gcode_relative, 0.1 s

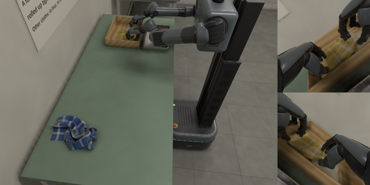R 539 -407 64, 23 13 -96, 97 8 24, 31, tips 17 23 124, 26 70 124, 6 71 124, -13 40 66. L 549 -272 54, 22 -15 -96, -95 19 -24, 30, tips 17 -23 123, 26 -71 125, 6 -70 124, -13 -41 66. Base. Camera 391 1151 963, 5 -68 -73, -100 -8 1

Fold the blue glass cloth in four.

T1 G91 G1 X-1.2 Y0.2 Z1.8 A0.0 B0.0 C0.0 S30.1
T2 G91 G1 X-1.4 Y0.9 Z1.5 A0.0 B0.0 C0.0 S29.7
